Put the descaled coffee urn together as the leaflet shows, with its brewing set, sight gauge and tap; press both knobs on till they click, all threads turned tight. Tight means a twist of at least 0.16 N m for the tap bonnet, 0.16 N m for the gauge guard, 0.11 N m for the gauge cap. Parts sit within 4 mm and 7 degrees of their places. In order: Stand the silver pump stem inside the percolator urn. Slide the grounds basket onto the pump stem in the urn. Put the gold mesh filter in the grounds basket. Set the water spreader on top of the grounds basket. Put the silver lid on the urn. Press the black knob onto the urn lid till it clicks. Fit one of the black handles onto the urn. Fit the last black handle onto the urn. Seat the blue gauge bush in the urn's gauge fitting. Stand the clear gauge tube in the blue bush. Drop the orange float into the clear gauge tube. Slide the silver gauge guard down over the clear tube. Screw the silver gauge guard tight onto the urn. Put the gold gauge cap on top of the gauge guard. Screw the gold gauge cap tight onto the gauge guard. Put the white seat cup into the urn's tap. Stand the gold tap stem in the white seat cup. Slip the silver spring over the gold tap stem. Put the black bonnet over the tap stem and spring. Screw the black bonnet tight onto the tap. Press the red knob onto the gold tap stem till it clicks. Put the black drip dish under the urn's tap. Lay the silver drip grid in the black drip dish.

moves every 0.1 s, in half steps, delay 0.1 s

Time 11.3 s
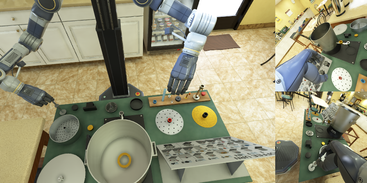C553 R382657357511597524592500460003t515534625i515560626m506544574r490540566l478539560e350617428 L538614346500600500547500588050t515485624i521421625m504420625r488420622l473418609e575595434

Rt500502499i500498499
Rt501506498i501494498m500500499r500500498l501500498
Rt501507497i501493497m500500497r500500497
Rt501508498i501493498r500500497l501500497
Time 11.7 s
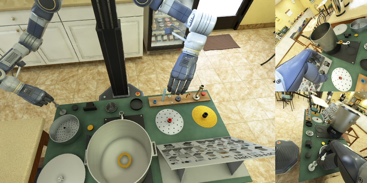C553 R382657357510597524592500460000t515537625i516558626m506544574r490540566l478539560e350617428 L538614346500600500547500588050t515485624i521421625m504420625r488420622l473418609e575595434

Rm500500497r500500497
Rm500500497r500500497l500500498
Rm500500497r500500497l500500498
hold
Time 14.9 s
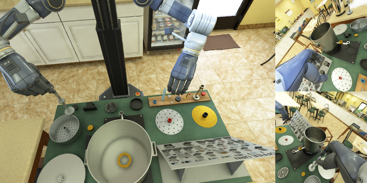C553 R430590323521597515557501418000t515537625i516558626m507544565r490542558l478541553e351583380 L538614346500600500547500588050t515485624i521421625m504420625r488420622l473418609e575595434

R561456460500518498500
R548468469500514498500
R521486488498506500500
R502496500
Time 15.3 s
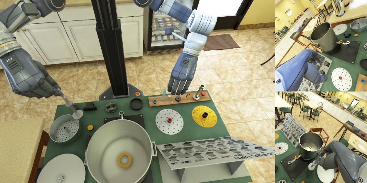C553 R442582315522597513548500412000t515537625i516558626m507544565r490542558l478541553e361572369 L538615346500600500547500588050t515485624i521421625m504420625r488420622l473418609e575595434

hold
hold
hold
hold
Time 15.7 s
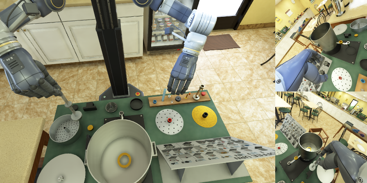C553 R442582315523597512548500412000t515537625i516558626m507544565r490542558l478541553e361572369 L538614346500600500547500588050t515485624i521421625m504420625r488420622l473418609e575595434

R498500502
hold
hold
hold
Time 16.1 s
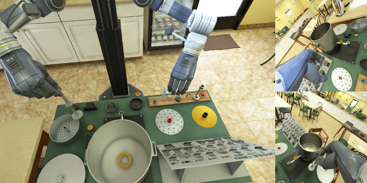C553 R442582315523597512548500412000t515537625i516558626m507544565r490542558l478541553e360572369 L538614346500600500547500588050t515485624i521421625m504420625r488420622l473418609e575595434

R526486483500508500500
R556472464500514500500
R571468455500516500500e569454459
R571472455500518500500e568456465
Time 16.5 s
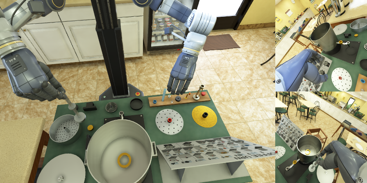C553 R452578308524597511540501408000t515537625i516558626m507544565r490542558l478541553e370566363 L538614346500600500547500588050t515485624i521421625m504420625r488420622l473418609e575595434

R567474457498518500500e574460470
R565476457498518500500e575464476
R565482457498518500500e579466480
R563488456498518500500
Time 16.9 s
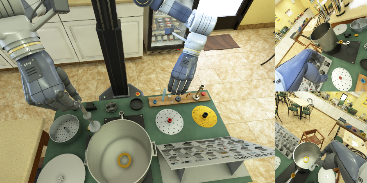C553 R467573298525597508528501404000t515537625i516558626m507544565r490542558l478541553e386557358 L538614346500600500547500588050t515485624i521421625m504420625r488420622l473418609e575595435

R559500460498516500500
R556512464498514500500
R548528469498512500500
R537542474498510500500
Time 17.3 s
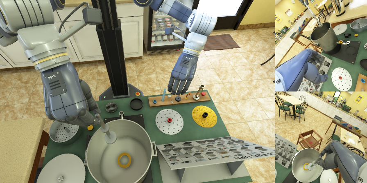C553 R480576289525597505517500401000t515537625i516558626m507544565r490542558l478541553e402555356 L538615346500600500547500588050t515485624i521421625m504420625r488420622l473418609e575595435

R524558480498508500500
R517568488498506498500
R511576493500504498500e508532499
R504580496
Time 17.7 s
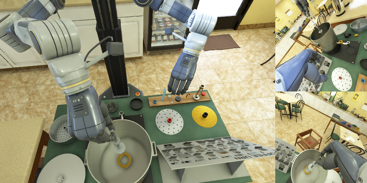C553 R484588285526597503513500401000t515537625i516558626m507544565r490542558l478541553e406560356 L538614346500600500547500588050t515485624i521421625m504420625r488420622l473418609e575595435

R500580500498502500500t499507498
R498580502
R498576502
R498570504
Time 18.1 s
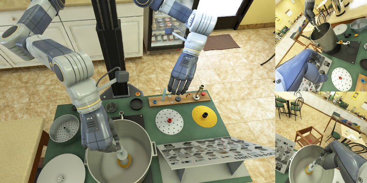C553 R485607284525597503512500401000t514537625i516558626m507544565r490542558l478541553e405569356 L538614346500600500547500588050t515485624i521421625m504420625r488420622l473418609e575595434

R498560504
R496548502e500520504
R496538502e502512502
R496528504t501507498
